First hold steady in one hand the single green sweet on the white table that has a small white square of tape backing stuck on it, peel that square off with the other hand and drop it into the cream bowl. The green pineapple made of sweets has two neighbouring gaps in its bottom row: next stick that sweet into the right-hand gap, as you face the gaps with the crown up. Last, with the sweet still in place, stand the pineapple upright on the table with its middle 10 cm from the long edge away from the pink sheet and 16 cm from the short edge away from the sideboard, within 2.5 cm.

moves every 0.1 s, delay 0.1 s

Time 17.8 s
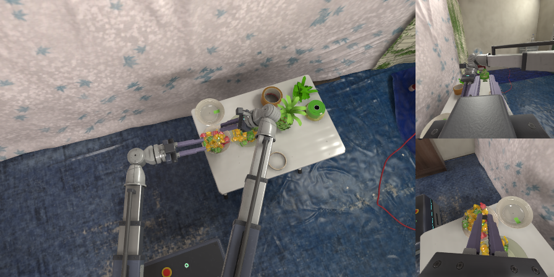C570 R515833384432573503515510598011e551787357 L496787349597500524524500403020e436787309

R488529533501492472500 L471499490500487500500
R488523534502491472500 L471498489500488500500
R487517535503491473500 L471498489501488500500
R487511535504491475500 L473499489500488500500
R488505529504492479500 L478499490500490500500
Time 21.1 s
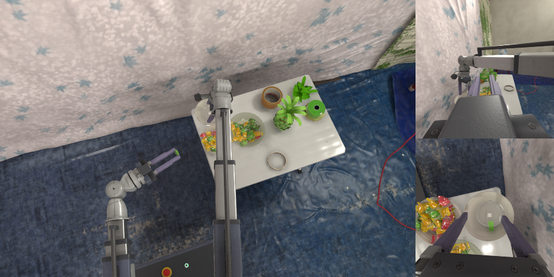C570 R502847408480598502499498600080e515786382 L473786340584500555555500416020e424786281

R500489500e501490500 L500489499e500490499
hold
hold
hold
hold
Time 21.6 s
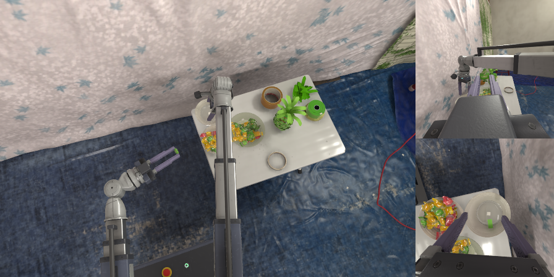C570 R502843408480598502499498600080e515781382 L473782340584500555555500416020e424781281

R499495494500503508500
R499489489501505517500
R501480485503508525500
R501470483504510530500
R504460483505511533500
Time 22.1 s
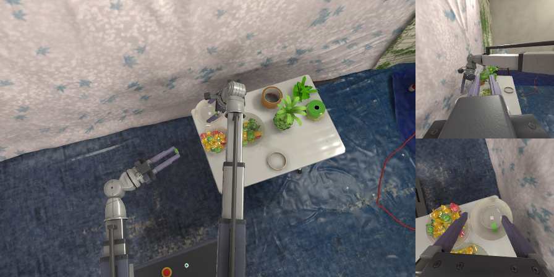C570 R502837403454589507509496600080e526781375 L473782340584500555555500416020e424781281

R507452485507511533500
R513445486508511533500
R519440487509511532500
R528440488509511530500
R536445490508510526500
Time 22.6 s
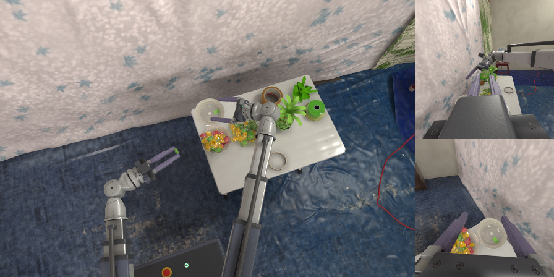C570 R509810395417546531532495595080e553781354 L473782340584500555555500416020e424781281

R548458496506507519500
R557472502504505512500
R562484505502504507500
R562492505501503503500 L499499500
R563496503500502502500
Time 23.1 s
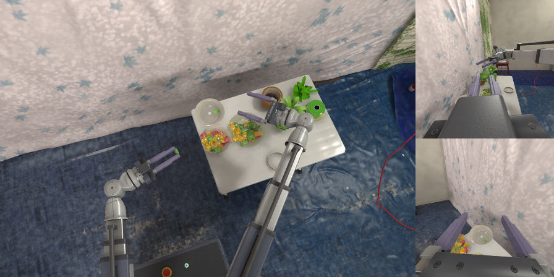C570 R538794395412520544544498590080e579781345 L473782340584500555555500416020e424781281

R564497501499502501500
R563498499500502501500
R562497496500502501500
R562497493500502501500
R563497491500502501500
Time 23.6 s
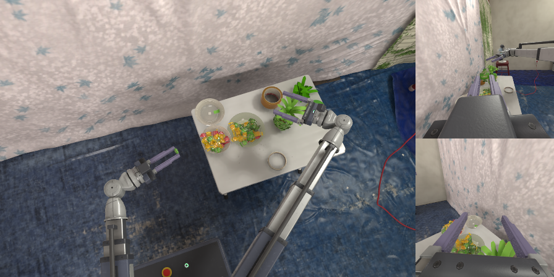C570 R574793394414519547548499588080e609781345 L473782340584500555555500416020e424781281

R561498488500502501500
R558498487500502501500
R545498488
R532498491500501501500
R515498495
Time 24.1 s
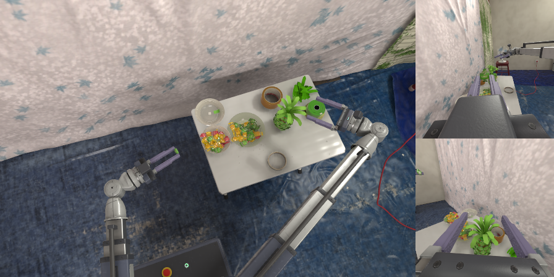C570 R603793388415518550550500586080e637781340 L473782340584500555555500416020e424781281

R504498498
R499499500500500500500
R499499500
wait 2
R499500500 L499501500
R499504500e500506500 L499505500e500506499
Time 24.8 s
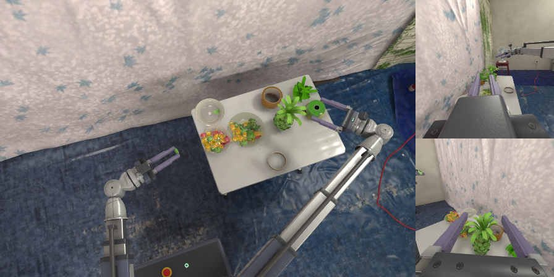C570 R606793387415517550551500586080e641781339 L473782340584500555555500416020e424781281

R499510500e500511500 L499510499e500511499
R499516500e500517500 L499516499e500517499
R499521499e500520500 L499521500e500520499
R500526499e500522500 L499526500e500522500
R500526500e500522500 L499527500e501522499
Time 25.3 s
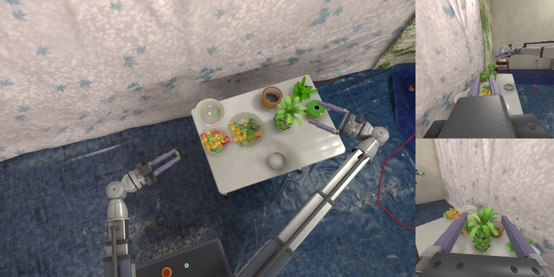C570 R606801387415518550551500586080e641789339 L473790340584500555555500416020e424789281

R499525500e500522500 L499526499e501522499
R499524500e499522500 L500525499e501522499
R499523499e500522500 L500524500e501522500
R499522500e500522500 L499522500e500522500
R499523500e500522500 L499523500e500522499
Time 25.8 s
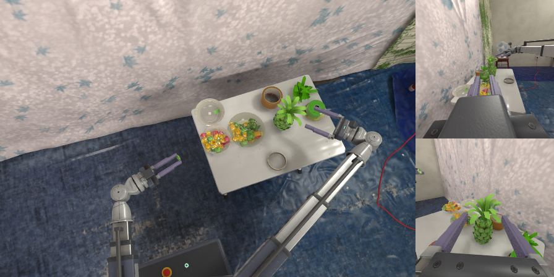C570 R606815387415519550551500586080e641801339 L473804340583502555555500416020e424801281

R499523500e500522500 L499523499e500522499
R500522499e500522500 L499523499e500522499
R500523499e500522500 L499524500e500522500
R499524500e500522500 L499524500e500522500
R499523500e499522500 L499523500e500522500
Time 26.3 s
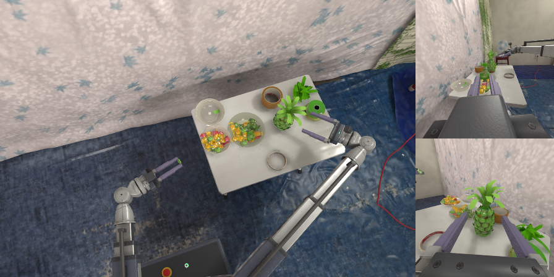C570 R606827387415519550551500586080e641814339 L473816340583502555555500416020e424814281

R499521500e500522500 L500522500e500522499
R500518499e501522500 L500518500e501522499
R500513500e501518500 L499513499e500518499
R499506500e500509500 L499506499e500509499
hold
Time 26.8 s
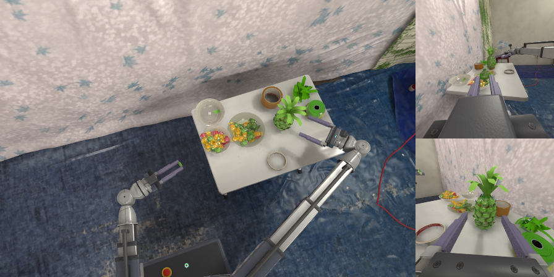C570 R606837387415517550551500586080e641825339 L473826340584500555555500416020e424825281

hold
hold
R498498500
R491499505
R482499511
R472499517
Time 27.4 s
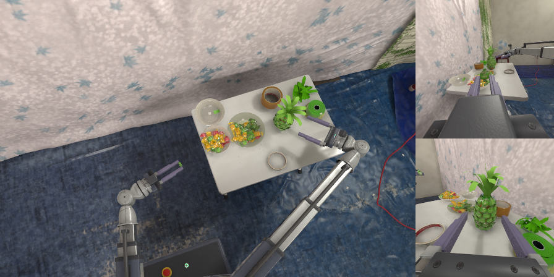C570 R604837388415517550551500586080e640826339 L473826340584500555555500416020e424826281

R467498520
R466498521
R469499520
R475499515
R483499510
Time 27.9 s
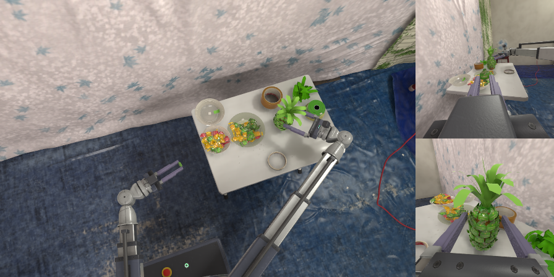C570 R588837399415517550551501586080e625826348 L473826340584500555555500416020e424826281

R490498506
R495498503
R497499501
hold
R499499500501500500460
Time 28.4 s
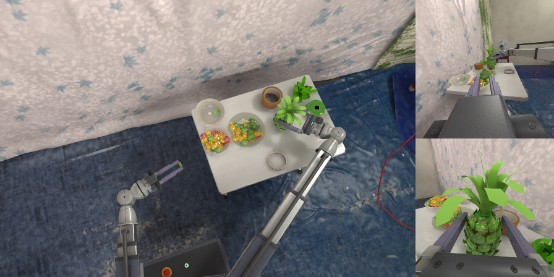C570 R583837402415517550551500586080e621826351 L473826340584500555555500416020e424826281

R500498499501500500460
R500498499500500500460
hold
R499499500500500500460
R499499500500500500460
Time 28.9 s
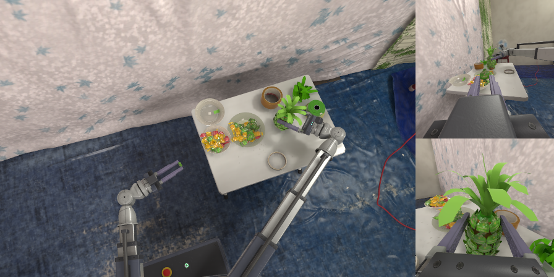C570 R583837402415517550551500586070e621826351 L473826340584500555555500416020e424826281

R500499500500500500460
R500499500500500500460
hold
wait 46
R499495500e500496500 L499495500e500496500
R499488500e500489500 L499488500e500489500
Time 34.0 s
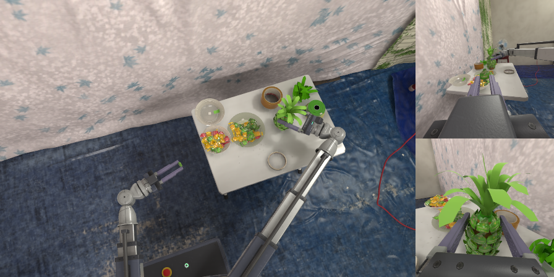C570 R583837402415517550551500586069e621826351 L473826340584500555555500416020e424826281

R499479500e500482500 L499479500e500482500
R499473499e500478500 L500473499e501478499
R499469499e501477499 L500470499e501477499
R500471499e501478500 L499472500e500478499
R500473500e501478500 L499474500e500478500
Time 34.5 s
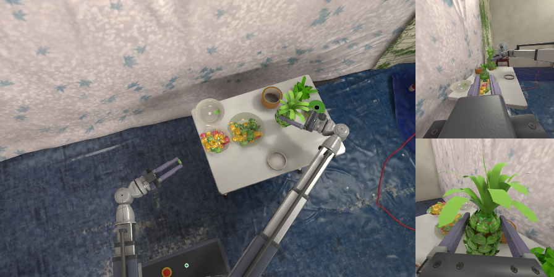C570 R583825402415516550551500586069e621816351 L473814340583498555555500416020e424816281

R499476500e500478500 L499477499e500478499
R499481500e499479500 L499482499e500479499
Re500488500 L499490500e500488500
Le501498500
hold
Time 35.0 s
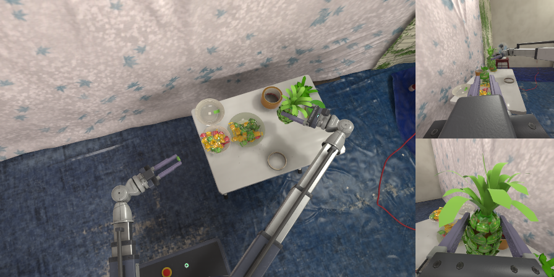C570 R583817402415517550551500586069e621806351 L473806340584500555555500416020e424806281

L500499499
hold
hold
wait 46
R494498494497501502500 L510501503498499500500
R488497488493502504500 L522504507497498501500
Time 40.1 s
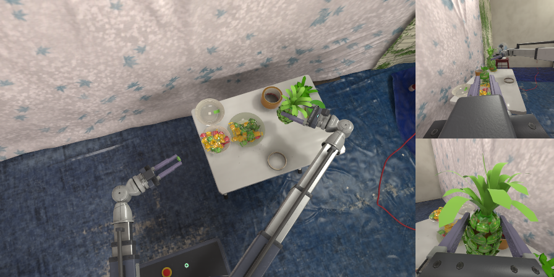C570 R583817402415517550551501586069e621806351 L474806341583500555555500417020e424806281

R482496481489502507500 L535507509495496502500
R478496477486503509500 L543509510494495502500
R476496475485503510500 L548509508494495501500
R475497475485503510500 L549509506495495501500
R476497475485503510500 L549508504496495502500
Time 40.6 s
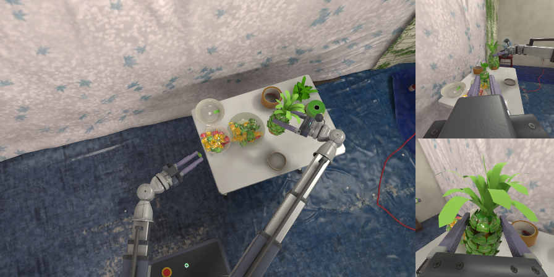C570 R572816391415516550553529580069e611806341 L496811345579508561561493421020e442806282

R478496476486503510500 L549509503496496502500
R483497481489502508500 L548514506494497503500
R488498487493501505500 L547519509492498505500
R492498491495501504500 L546522512492498506500
R493498493496501503500 L545521512492498507500
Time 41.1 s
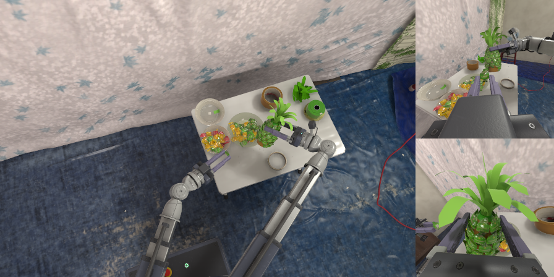C570 R563816381415515551551552569069e601806329 L523819349574520564567489426020e466806285

R493498493496501503500 L546519512493498507500
R493497493496501503500 L545515511495498506500
R495498495497500502500 L536510508497498504500
R496498496498500502500 L526505505
L513502502500499501500
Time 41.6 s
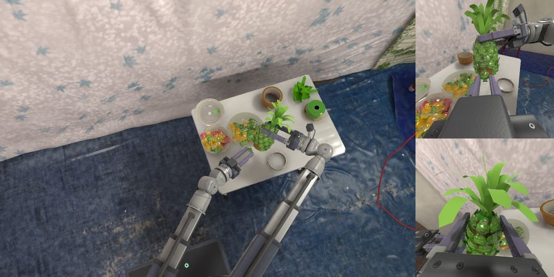C570 R560815378415515551549559565069e598806326 L546827355569534564571489430020e490806292

L504500500500500501500
hold
hold
hold
hold
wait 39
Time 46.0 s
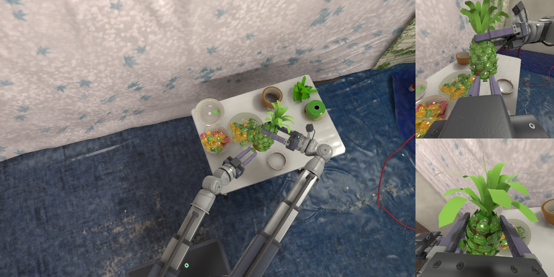C570 R560815377415514551548559564069e598806325 L548828355568534565571490430020e493806293

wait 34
L500499500
L501501502498502499500
L503502505496504499500
L504503506496504500500
L505503504
L504502502498500501500
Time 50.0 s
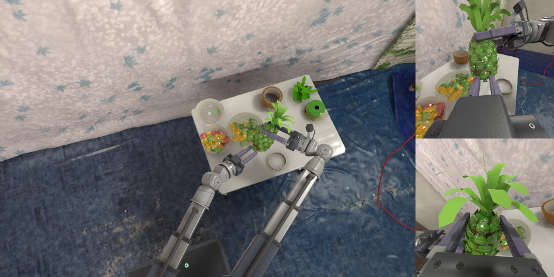C570 R560815377415514551548559564069e598806325 L549829357571536560568486428020e493806297

L502501501499500501500
L501500501
L501500501499500501500
R500498499499500500500 L501500500
L501500500
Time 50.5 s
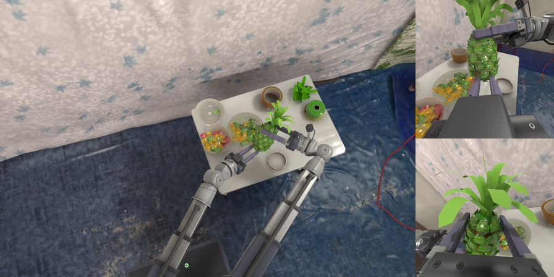C570 R560815377415514551548559564069e598806325 L551830358571538559568486428020e494806299

R499498500498500501500
R499498500497500502500 L501500501
R499497499497501502500
R499497499497501502500 L501500501500500501500
hold
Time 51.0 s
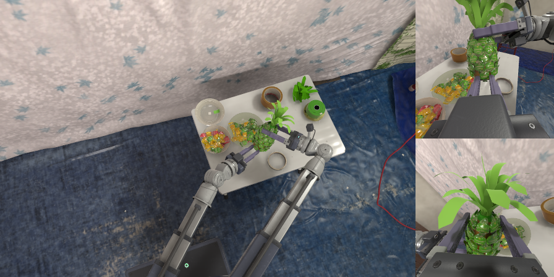C570 R560816378415514551548561563069e598806325 L551831358571539559568486428020e495806299

R498498499
R498498498
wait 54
R497497498499499501500
L501498502500501500500
R497497498499499501500 L500497501
R497498497500499500500
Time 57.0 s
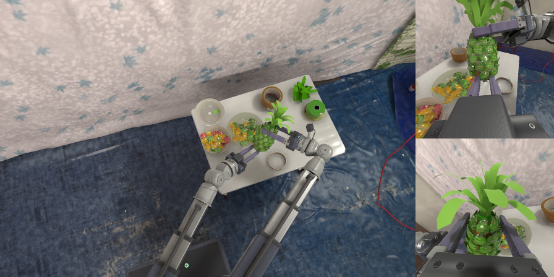C570 R560815378415514551548562562069e598806325 L551831358571539559568486428020e495806299

L500497501
R498499498
hold
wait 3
L500497501501499500509
hold
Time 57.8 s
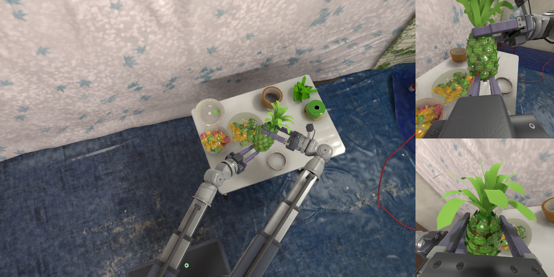C570 R560815377415514551548561563069e597806325 L551831358571539559567486427020e495806300

L501498501500500499500
L501498502
hold
L500498501501500500509
hold
L500498501500500499509
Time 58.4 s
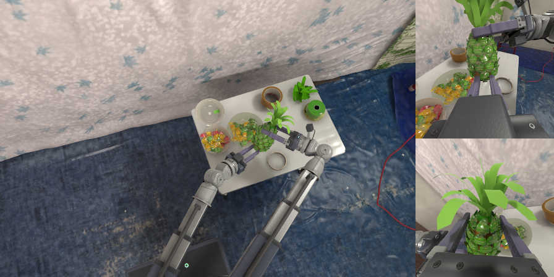C570 R559815377415514551548561563069e597806325 L551831358571539559567487427021e495806299

hold
hold
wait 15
L500498501501499500500
L499497501
L498497500501499499500
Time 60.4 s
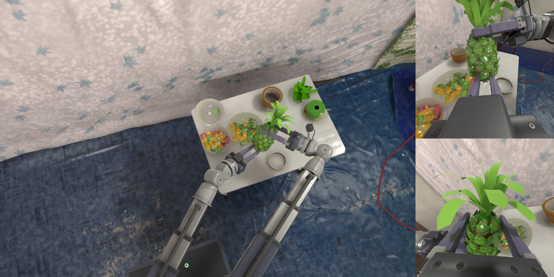C570 R559815377415514551548561563069e597806325 L551830358571539559568487428021e495806299

L498496500501499499500
L498497499
L498497499
L498497499501500499500
hold
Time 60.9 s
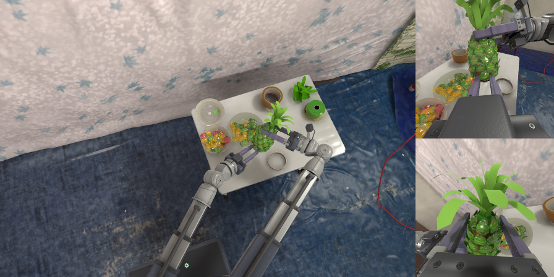C570 R559815377415514550548562563069e597806325 L550830358571538560568487428021e494806298

hold
hold
hold
hold
L499498499
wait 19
L500501498498503499504
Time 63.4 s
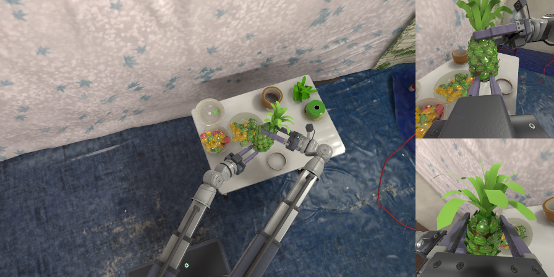C570 R559815377415514550548562563069e597806325 L550829358571537560568487428021e494806298

L501502497496505498500
L501501498496504499500
hold
L500499500
L499499500500500500500
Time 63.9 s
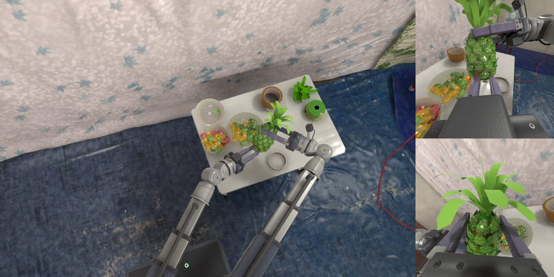C570 R559815377415514550548562563069e597806325 L551830357574539555564482425020e493806301

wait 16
L501499500
L502500500499500500500
hold
L501499501
hold
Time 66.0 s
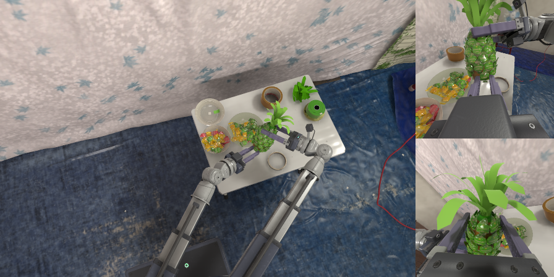C570 R559815377415514550548562563069e597806325 L551831357574539554564482425020e493806301

R499498499499500501500 L500500500
L500500500
hold
L501500501500500500500
hold
hold
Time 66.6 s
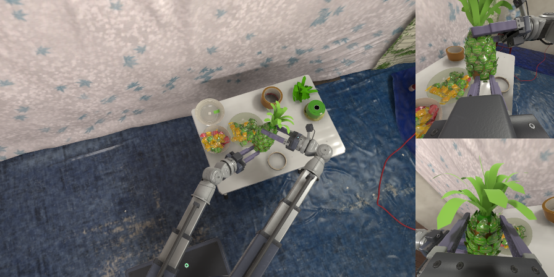C570 R559815377415515551548561563069e597806325 L552831358574540554564482426020e494806301

hold
hold
hold
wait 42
R499498500
R499498500500499500500
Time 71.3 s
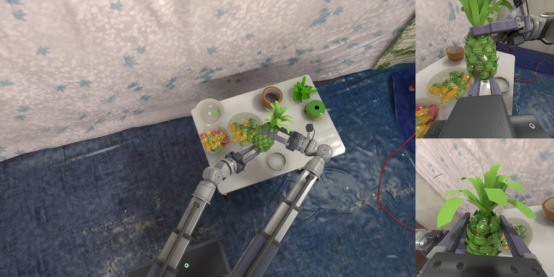C570 R559815377415515551548562563069e597806325 L552831358574540554564482426020e494806301

hold
hold
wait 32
L499498499
hold
hold
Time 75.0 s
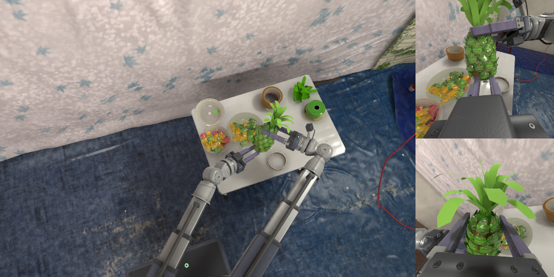C570 R559815377415514550547562563069e598806326 L552831358574540554564482426020e494806301

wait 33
L499498500
hold
L499498499
hold
hold
hold
hold
hold
hold
hold
hold
hold
hold
hold
hold
hold
hold
hold
hold
hold
hold
hold
hold
L499497499500499499490
L499496498499499497500
L500496498
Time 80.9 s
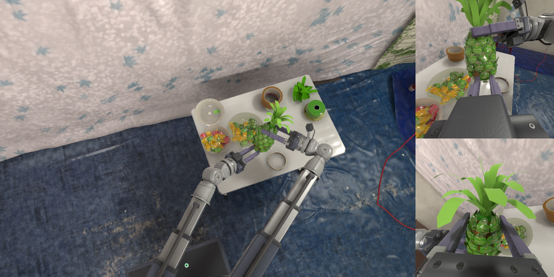C570 R559815377415514550547562563069e598806326 L551831357574539555564481426020e494806301

hold
hold
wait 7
R499498499499501501500 L500499500500499500500
L500500500
R500498500499500501500 L500500500
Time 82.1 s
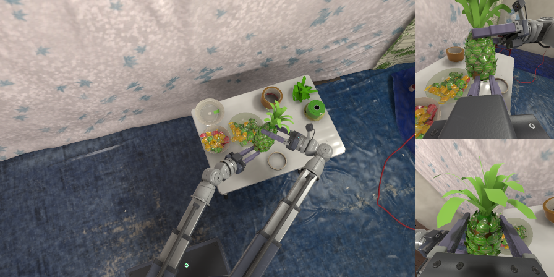C570 R559815377415514550547562562069e597806325 L552830357574538555565480427020e494806300

R500498500498500501500 L500499500500500500500
L500499501
R498498499498500501500 L500499501
R498498499498500502500
R498498498497500502500 L501499501
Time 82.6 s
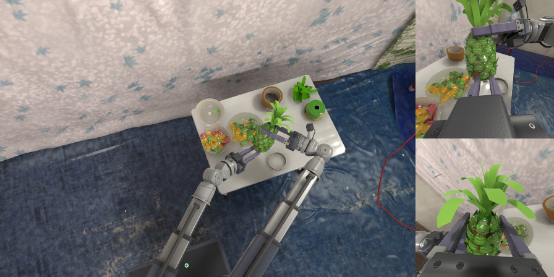C570 R559815377415514550547564561069e598806325 L552830357574539555565479427020e494806300

R498497498497500502500
R498497497497500502500 L501500502
R497497497497500502500 L501500502500500500500
R497498497497500502460 L502499502
R497497497497499502460
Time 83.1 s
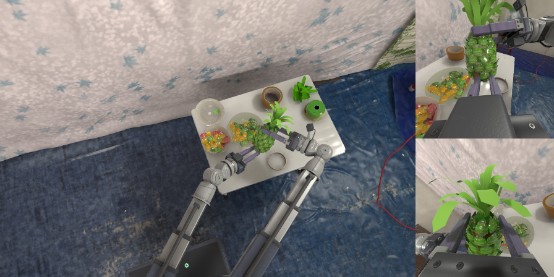C570 R559815377415514551546566559066e597806325 L552831357574539555565480427020e494806301

R497497497498499501460
hold
L501498503
hold
hold
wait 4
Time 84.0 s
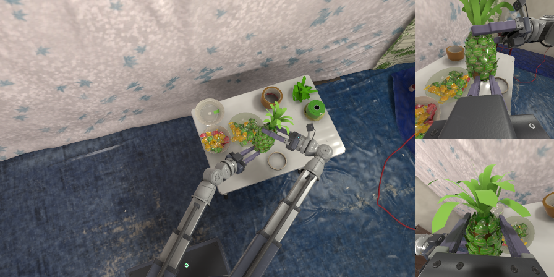C570 R559815377415514551546567558065e597806325 L552831357574539555565480427020e494806301

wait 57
R498497498499500501500 L501498501
R499497499 L500498501
R499497499500500501500
hold
L500499500
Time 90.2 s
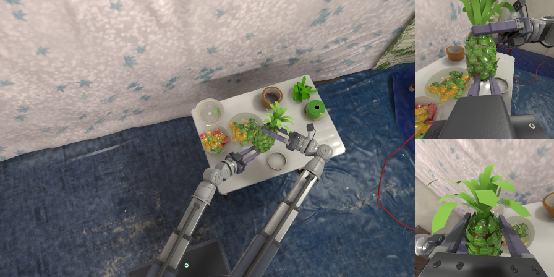C570 R560815377415514551546567558065e597806325 L552831357574539555565479427020e494806301

hold
hold
hold
hold
hold
hold
hold
hold
hold
hold
hold
hold
hold
L500498500
L499498500
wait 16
L499498499
hold
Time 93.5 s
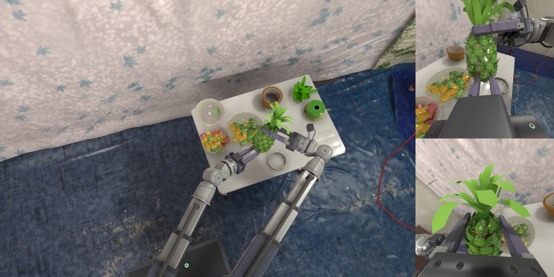C570 R559815377415514551546567558065e597806325 L552831357574539555565479427020e494806301

hold
L500498500
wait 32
L499498500
hold
L499498499
L499498499500499500500
hold
